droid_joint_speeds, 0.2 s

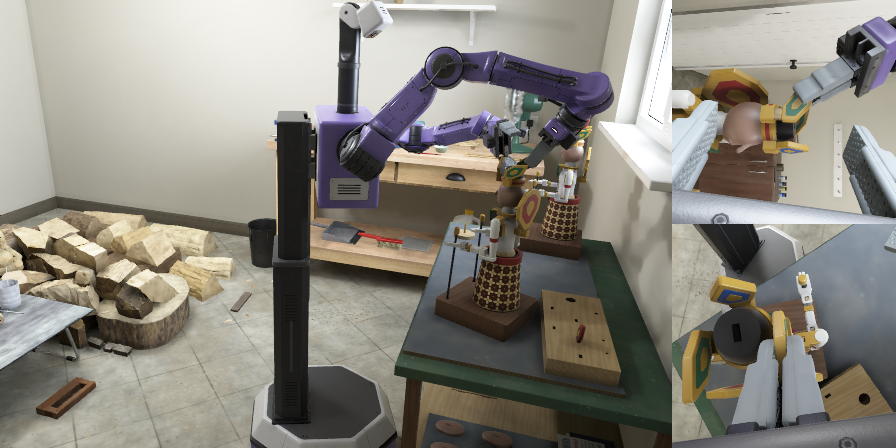R joints 146 3 -22 69 151 139 152, 488 -311 454, -37 39 -84, 72 69 0, 7. L joints 76 22 112 96 -60 -36 -127, 500 -164 449, 8 -99 -15, -24 -17 96, 94. Torso joints 768. Base. Camera -114 -1582 750, 8 94 -34, 100 -8 3

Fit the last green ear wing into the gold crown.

[-0.01, -0.02, -0.02, 0.05, 0.07, -0.07, 0.02, 1.00, 0.00, 0.00, 0.00, 0.00, 0.00, 0.00, 0.00, 0.00, 0.000, 0.000, 0.000, 0.00]
